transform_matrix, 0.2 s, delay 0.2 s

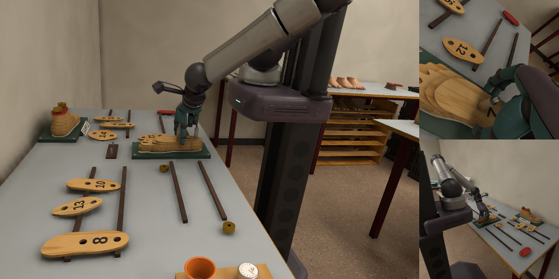R 318 49 54, 2 0 -100, 0 -100 0, 55, tips 15 11 124, 24 81 125, 6 81 125, -10 42 56, -22 42 51. Base. Camera 458 899 378, -25 -90 -35, -97 23 10
matrix: 1.000 -0.004 0.020 0.318 -0.004 -1.000 -0.005 0.049 0.020 0.005 -1.000 0.054; gripper: 0.055; thumb: 0.015 0.011 0.124; index: 0.024 0.081 0.125; middle: 0.006 0.081 0.125; ring: -0.010 0.042 0.056; little: -0.022 0.042 0.051
base: 0.000 0.000 0.000

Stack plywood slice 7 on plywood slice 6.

matrix: 1.000 -0.004 0.019 0.318 -0.004 -1.000 -0.005 0.049 0.019 0.005 -1.000 0.054; gripper: 0.063; thumb: 0.015 0.008 0.124; index: 0.024 0.085 0.125; middle: 0.006 0.086 0.125; ring: -0.010 0.041 0.062; little: -0.021 0.040 0.057
